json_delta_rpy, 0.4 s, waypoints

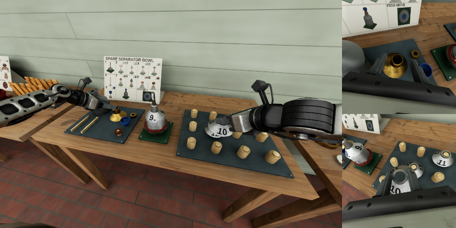R 471 -96 167, 62 45 -65, 59 -81 0, 37. L 544 458 92, 67 -35 -65, -46 -89 1, 60. Camera 123 20 444, 75 18 -63, 23 -97 0

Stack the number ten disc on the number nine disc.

{"right": {"position": {"x": 17.6, "y": 131.9, "z": 70.3}, "rotation": {"roll": 0.1, "pitch": 0.0, "yaw": 0.0}, "grip": 0.25}, "left": {"position": {"x": -0.2, "y": -0.4, "z": -0.7}, "rotation": {"roll": -0.1, "pitch": 0.0, "yaw": 0.0}}}
